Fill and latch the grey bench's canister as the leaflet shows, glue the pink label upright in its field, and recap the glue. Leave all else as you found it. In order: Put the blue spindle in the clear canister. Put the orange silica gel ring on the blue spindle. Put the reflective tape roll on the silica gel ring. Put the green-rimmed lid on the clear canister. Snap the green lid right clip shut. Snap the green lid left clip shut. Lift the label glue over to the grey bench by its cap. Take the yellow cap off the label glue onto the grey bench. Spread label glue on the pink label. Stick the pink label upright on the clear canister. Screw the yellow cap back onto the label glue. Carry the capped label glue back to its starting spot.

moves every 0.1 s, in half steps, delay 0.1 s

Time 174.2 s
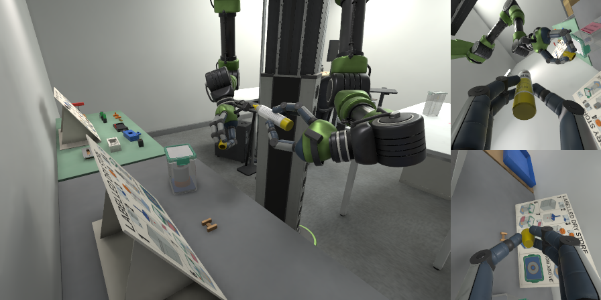C523 R499560408492543410450420467010t500487644i512514646m488514646e504530538 L529536383441479578439575474016t500516644i512483646m488485646e590528429

R512462507485460531500
R512462505483462531500
R512462505483462531500
R512460505483462531500
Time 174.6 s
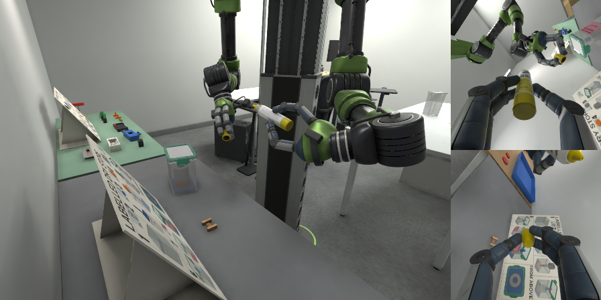C523 R501553409508534406475410465010t500487644i512514646m488514646e505530540 L529536383441479578439575474016t500516644i512483646m488485646e590528429

R512460505483462531500
R511462503481462532500
R513462503481462532500
R513462503481462532500
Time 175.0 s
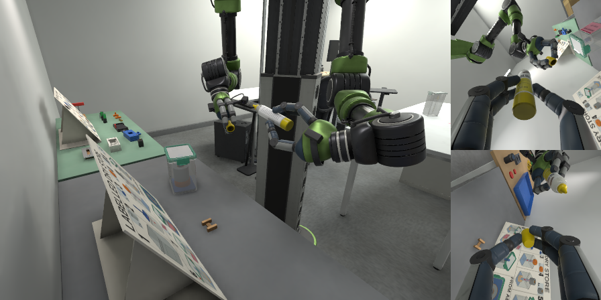C523 R503547409520528406495405470010t500487644i512514646m488514646e505530540 L529536383441479578439575474016t500516644i512483646m488485646e590528429

R513460503481464532500
R515460500479464530500
R514462498479464530500
R516462498479464532500
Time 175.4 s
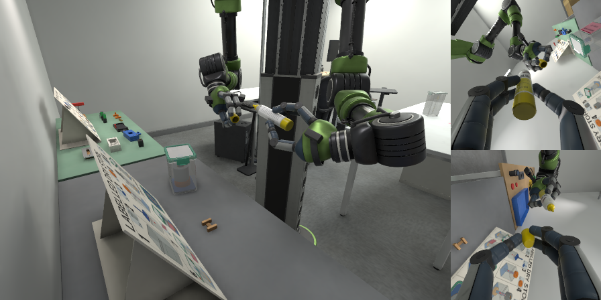C523 R506541409537523410519403483010t500487644i512514646m488514646e506530539 L529536384441479578439575474016t500516644i512483646m488485646e590528429

R516462496479466532500
R517462494479466532500
R518464491479466532500
R520466489479468530500
